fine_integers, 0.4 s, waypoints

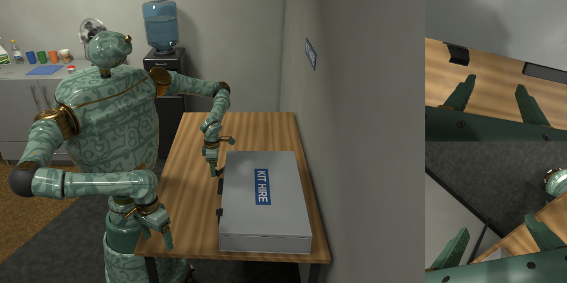R 519 -241 215, 14 1 -99, -99 0 -14, 90. L 338 250 118, 1 0 -100, 56 -83 0, 65. Base. Camera 1133 -685 997, -55 65 -52, 78 63 -5
51886,-24127,21501,-21479,21428,-1432,9005,33794,25012,11758,-30023,-9235,-182,6497,0,0,0

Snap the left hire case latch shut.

51883,-24152,21499,-21480,21431,-1441,9005,28973,31749,6096,-29991,-9228,-130,6497,0,1,3
